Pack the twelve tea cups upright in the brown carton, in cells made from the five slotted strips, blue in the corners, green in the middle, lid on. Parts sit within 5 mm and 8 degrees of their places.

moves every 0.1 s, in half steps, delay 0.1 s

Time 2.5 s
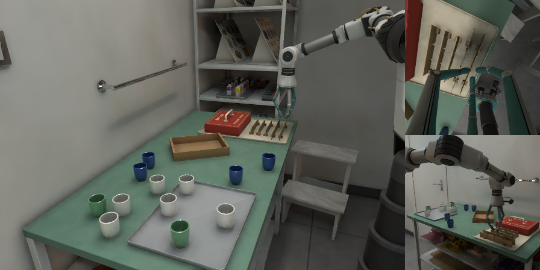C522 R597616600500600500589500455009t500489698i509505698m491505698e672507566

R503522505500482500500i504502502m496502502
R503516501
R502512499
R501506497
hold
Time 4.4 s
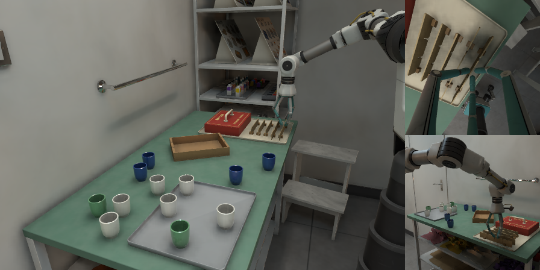C522 R598627600501600500593500463006t500489698i507504697m493504697e669510567

R501516497i500500502m500500502
Rt500496501i500500502m494503502
Ri497498501
Ri496498500
Rt500501500i499499500m501500500
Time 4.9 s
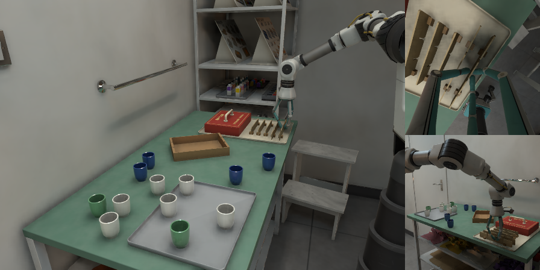C522 R598629600500600500593500463009t500486699i505503700m489506699e668511567

Rt500510497i489493494m513493495
Rt500519493i479487488m524486489
Rt500523490i472484484m528484485
R503494496
R503478496m526486487e506502499
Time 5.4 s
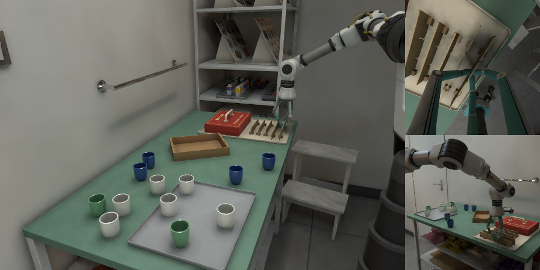C522 R598629600500600500593500463000t500492697i502502698m495503697e668511567

R497458495e510498497
R474442482501506502500e506504499
R447438465500514500500e490510503
R416446450500524500500
R396460439500528500500
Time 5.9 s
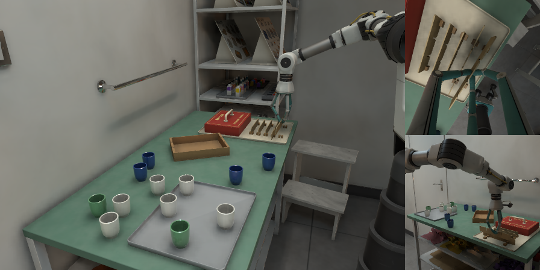C522 R590619595500600500590500456000t500492697i502502698m495503697e668511567

R386472433500532500500
R384478429500532500500
R384482429500532500500
R384486429500532500500
R382488430500534500500
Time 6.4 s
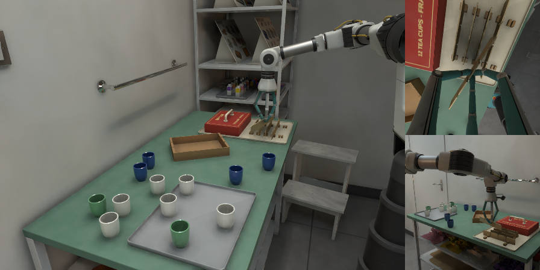C522 R565615581500600500577500436000t500492697i502502698m495503697e651521570

R382486430500534500500
R384488429500534500500
R384486429500532500500
R384488429502532499500
R382488430503532501500
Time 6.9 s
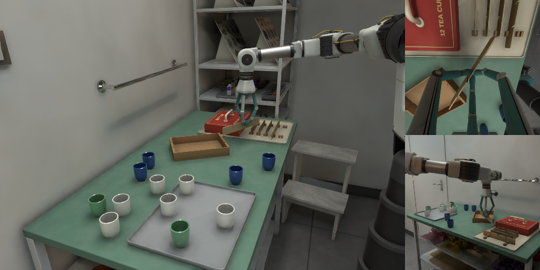C522 R539613567501600500559499419000t500492697i502502698m495503697e627530569

R382488430503532501500
R384488429501532502500
R384490429501532502500e383514452
R384492429501532502500e383508445
R387494432501532502500
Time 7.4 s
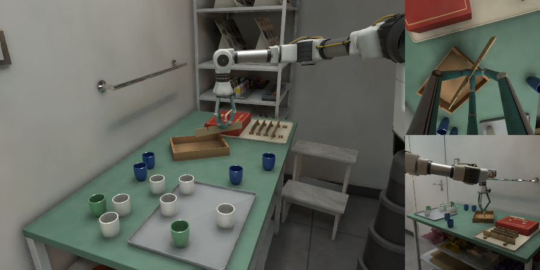C522 R513611553501600500537500407000t500492697i502502698m495503697e601534560

R395498437501530502500
R420506450501524502500
R448514467501516502500
R475516484
R492512493
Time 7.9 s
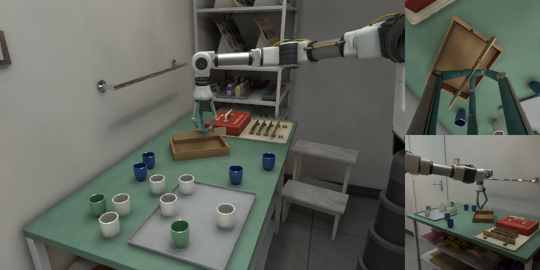C522 R496613543501600500522500402000t500492697i502502698m495503697e585536549

R500506496
hold
hold
hold
R504510498496500505500
R504522500491498509500
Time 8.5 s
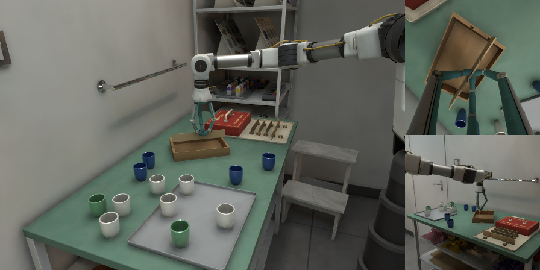C522 R496615543500600500522500402000t500492697i502502698m495503697e585537549

R506528499
R504526500
R503518496
R503512496
R505506497
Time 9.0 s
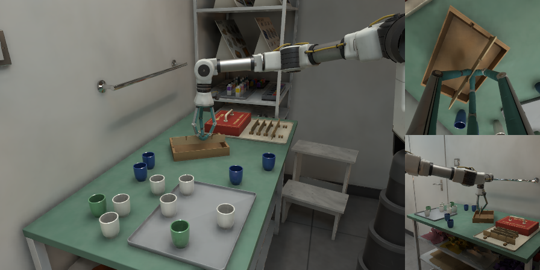C522 R496620543496600496523497403000t500492697i502502698m495503697e588540550

R506502499
R504502500501500497500
R501504497502500495500
R500506496502500492500
R498510496
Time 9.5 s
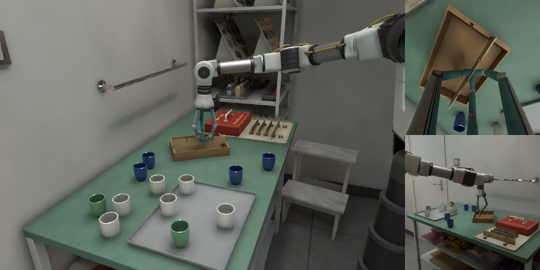C522 R496622543498600496523497403000t500492697i502502698m495503697e586540549

R501518497
R501526497501500497500t500515494i479487489m519489491
R501532497t500505498i493496497m507496497
R501532497t500499500i501500500m499500500
R501522497t500499500i501501500m499501500
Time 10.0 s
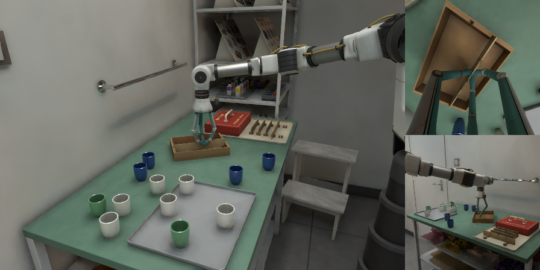C522 R496627543501600497522497403000t500491697i503502698m494503698e584542547

Rt500499500i501501500m499501500
Rt500499500i502501500m499501500
Rt500498500
Ri502500500
R504492498t500497500i504501500m498501500
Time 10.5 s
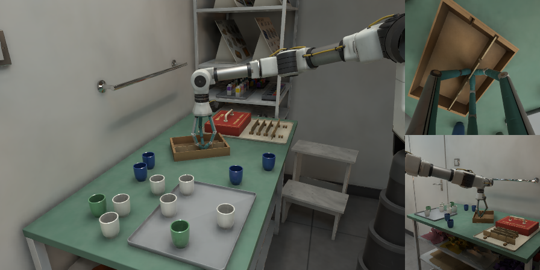C522 R496630543501600497522497403006t500488698i505504699m492505698e584543546

R504472500t500496501i508504501m495503501
R511446503501498502500t500499501i506503500m496502501
R536430519501490502500t500500501i504502500
R568430540500480500500m499501501
R597446561500472500500i501500501
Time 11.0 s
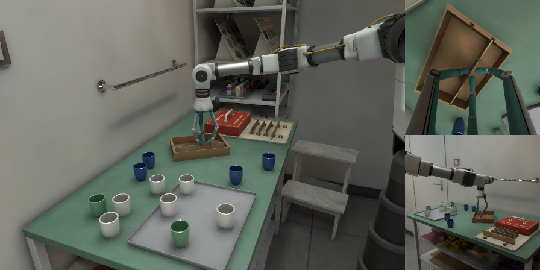C522 R499622545501600498526498403016t500485699i513508699m488507699e590539552

R611464569500468500500t500499501
R617480573500466500500
R618488574500464500500
R618492574500464500500
R620494573502464499500
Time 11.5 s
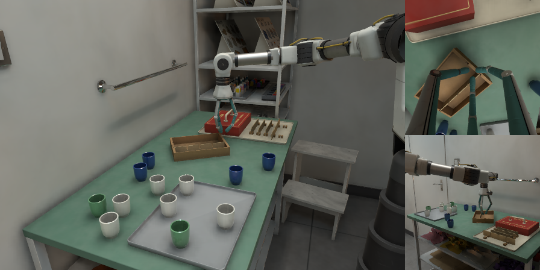C522 R523616561500600498548498413018t500484700i513508700m487508700e615534565

R620496573502466499500
R617496573502466499500
R618496574500466500500
R618496574500464500500
R621498575500464500500
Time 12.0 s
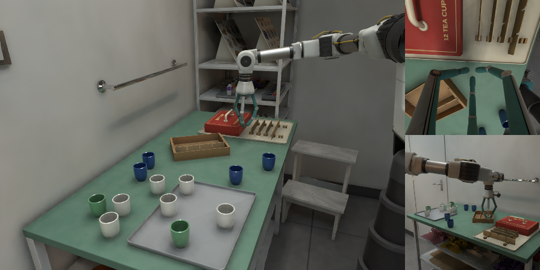C522 R549615577500600499569499428018t500484700i513508700m487508700e639527570

R620498573500464500500
R618498574500466500500
R618498574500466500500
R616502574500466500500
R610506567501468502500
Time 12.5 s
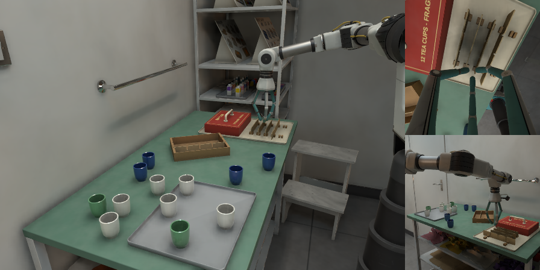C522 R575616594500600500586500449018t500484700i513508700m487508700e659516570

R586514553501474502500
R559518536500484500500
R530518518502492499500
R512514505
hold
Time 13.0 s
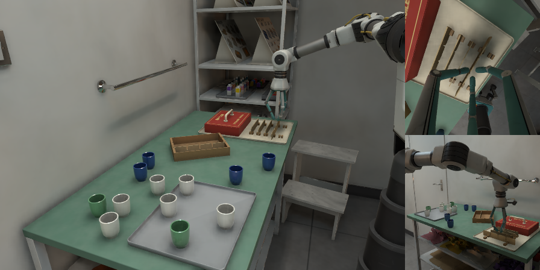C522 R589619603500600500593500462018t500484700i513508700m487508700e665512568

R503502496500500500500
hold
hold
hold
R501516497
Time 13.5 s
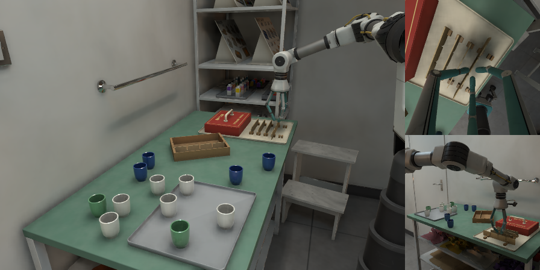C522 R589620603500600500593500462018t500484700i513508700m487508700e665512568

R501534497t500503500i497499500m502498500
R501542497t500506498i492496497m507496497
R501536497t500502500i498499500m502499500
R503524496t500504500i497498500m503498500
R503514496m501499502
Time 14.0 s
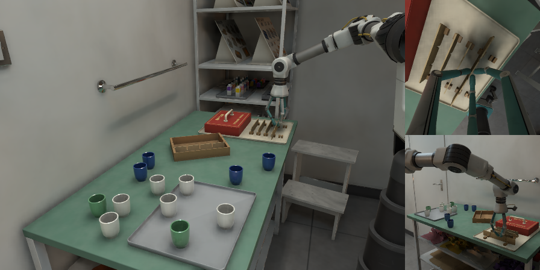C522 R589628603500600500593500462009t500489699i509505699m491505699e662515569

R501506497t500505500i497498500m503498500
Rt500499500i497498500m504498500
Rt500499500i501500500m505497500
Ri501500500
Rt500505498i495497498m505497497
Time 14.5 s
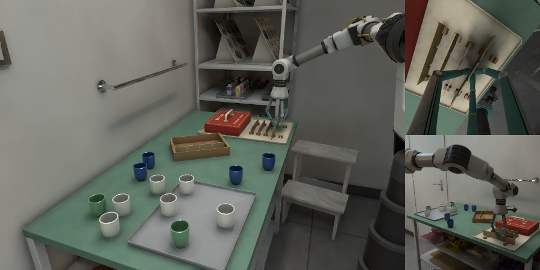C522 R589629603500600500593500462004t500489700i508504699m495503700e662515569

Rt500514495i482490493m515491492
Rt500523490i473484486m525485485
R501494497t500524490i471483484m528483484
R501476497
R497456495
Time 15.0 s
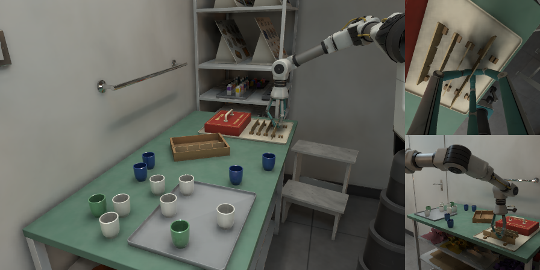C522 R589628603500600500593500462000t500493698i504503698m497503698e662515569

R473442483500508500500
R443438467500516500500
R411446453500526500500
R391458443500532500500
R381470437500534500500
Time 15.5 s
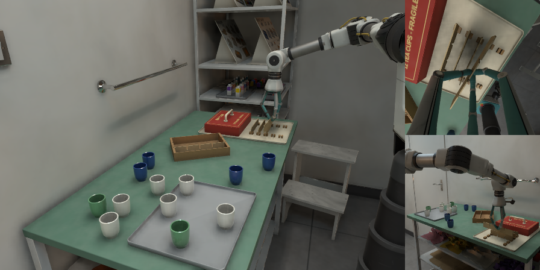C522 R576617597500600500587500451000t500493698i504503698m497503698e658517570

R378478435500536500500
R376482436500536500500e401546502
R378486435502536499500
R376484436502536499500
R378486435502536499500
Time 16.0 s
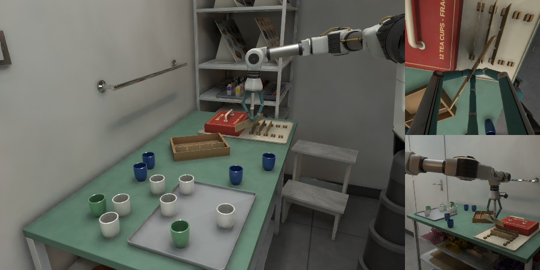C522 R549614584500600500571500429000t500493698i504503698m497503698e636527570

R379486437501536502500
R379486437501536502500
R378486435501536502500
R376488436501536502500
R376488436501536502500
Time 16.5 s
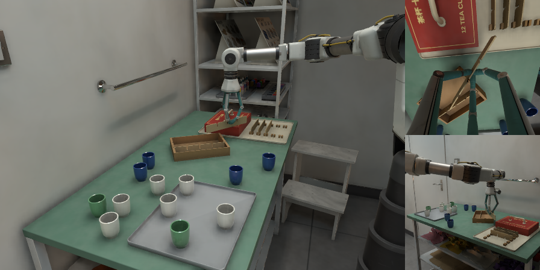C522 R522612571500600500549500413000t500493698i504503698m497503698e611533564

R379490437501536502500
R381492437500536500500
R388498441503534501500
R414506451503526501500
R443514467503518501500
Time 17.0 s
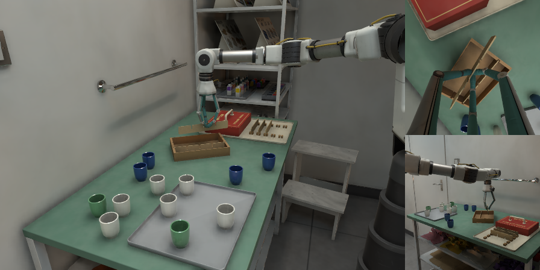C522 R496612559501600500525500403000t500493698i504503698m497503698e586534550

R473514483
R490512494
hold
R504502498
hold
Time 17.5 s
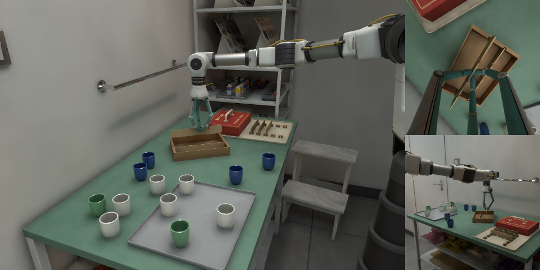C522 R493615557500600500521500402000t500493698i504503698m497503698e582535547

hold
hold
R505508497497500506500
R508520498495502512500
R509528500
R506524499
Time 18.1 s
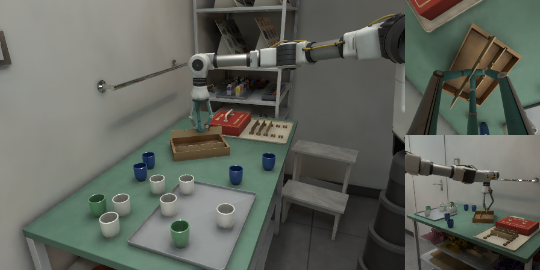C522 R493617557496600499521500402000t500493698i504503698m497503698e586538550

R503518496499500503500
R503512496
R505506497
R506502499501500497500
R504502498
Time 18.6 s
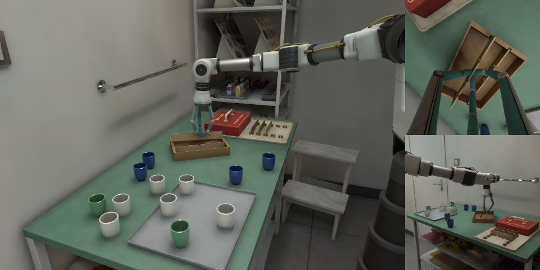C522 R493621557495600498520499402000t500493698i504503698m497503698e586539550

R501504497502500495500
R501506497502500495500
R501508497502500495500
R501516497502500495500
R500526496t500517493i479487489m521487489
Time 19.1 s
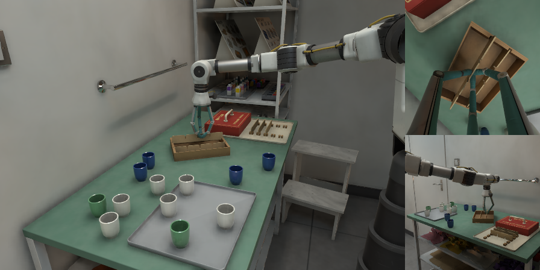C522 R494623557499600499520499402000t500493698i504503698m497503698e583539547

R501532497t500506498i493496497m507495497
R502532499t500499500i501500500m499500500
R502522499t500499500i501500500m499501500
R503510496t500499500i501500500m499501500
Rt500499500i502501500m498501500
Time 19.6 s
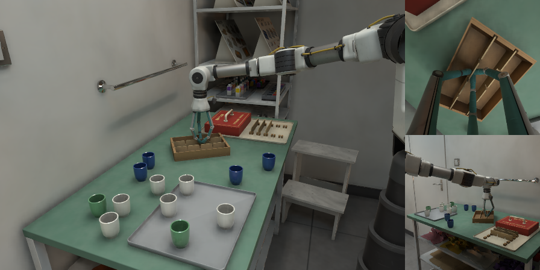C522 R493630557500600499520499402003t500490699i506504699m495504699e581542545

Rt500495500i505503500m495503500
Rt500493500i507503500m493503500
Rt500496500i505502500
R503492496t500498500i504502500m495501500
R503470496t500499501
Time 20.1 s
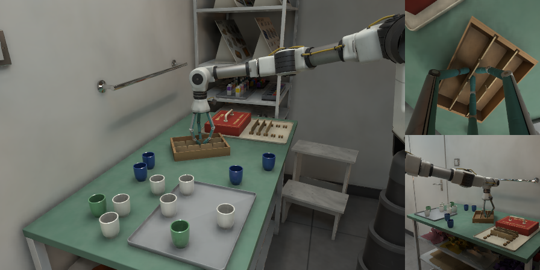C522 R493630557500600499520499402018t500484699i513508699m488508699e582542545

R501446497t500501501i500500501m500500501
R501430497t500503499i494497498m506497498
R503430496t500501500i499499500m501500500
R504450498
hold
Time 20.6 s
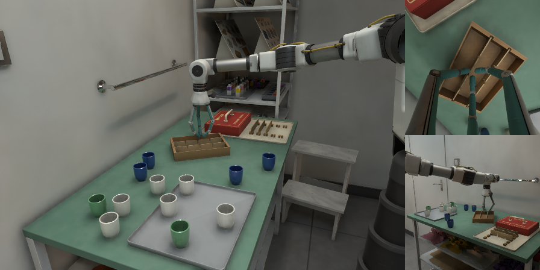C522 R493619557500600499520499402015t500485699i512507699m489507699e583537548

R503490496
hold
hold
B500501500
B504507500
